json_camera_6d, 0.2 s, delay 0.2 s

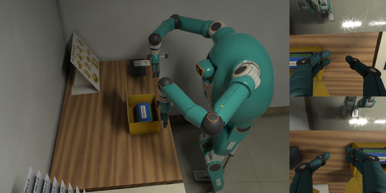R 64 -147 1890, 2 79 61, 15 60 -78, 38, tips 0 -28 146, 12 26 146, -12 26 146. L 102 129 1541, 2 78 62, 0 62 -78, 38, tips 0 28 145, 12 -27 147, -12 -27 147. Base. Camera 1238, -3 -78 -62
{"right": {"position": [0.064, -0.147, 1.890], "rotation": [0.989, -0.109, 0.103, 0.148, 0.602, -0.785], "gripper": 0.038, "thumb": [0.000, -0.028, 0.146], "index": [0.012, 0.026, 0.146], "middle": [-0.012, 0.026, 0.146]}, "left": {"position": [0.102, 0.129, 1.541], "rotation": [1.000, -0.020, -0.014, 0.002, 0.622, -0.783], "gripper": 0.038, "thumb": [0.000, 0.028, 0.145], "index": [0.012, -0.027, 0.147], "middle": [-0.012, -0.027, 0.147]}, "base": [0.000, 0.000, 0.000]}

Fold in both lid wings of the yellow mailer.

{"right": {"position": [0.008, -0.186, 1.835], "rotation": [0.822, -0.363, 0.438, 0.569, 0.500, -0.653], "gripper": 0.038, "thumb": [0.000, -0.028, 0.145], "index": [0.012, 0.027, 0.146], "middle": [-0.012, 0.027, 0.146]}, "left": {"position": [0.044, 0.066, 1.516], "rotation": [0.903, 0.245, -0.354, -0.430, 0.566, -0.703], "gripper": 0.038, "thumb": [0.000, 0.028, 0.145], "index": [0.012, -0.027, 0.147], "middle": [-0.012, -0.027, 0.147]}, "base": [0.000, 0.000, 0.000]}
